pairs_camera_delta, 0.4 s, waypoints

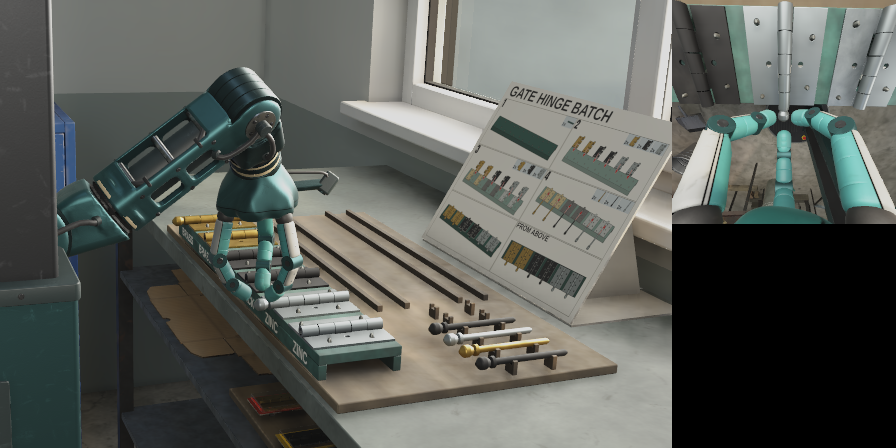R -92 75 1242, 0 96 28, -11 28 -95, 21, tips 0 -20 151, 17 10 151, -16 9 151. Base. Camera 476, 5 -96 -26

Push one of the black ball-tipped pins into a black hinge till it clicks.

position x=+42 y=-10 z=-3 rotation rx=-2.1 ry=+0.0 rz=-0.3 grip=+3 thumb thumb_x=+0 thumb_y=-1 thumb_z=+2 index index_x=+2 index_y=+1 index_z=+1 middle middle_x=-1 middle_y=+1 middle_z=+0 | base forward=+0 left=+0 turn_left=+0.0
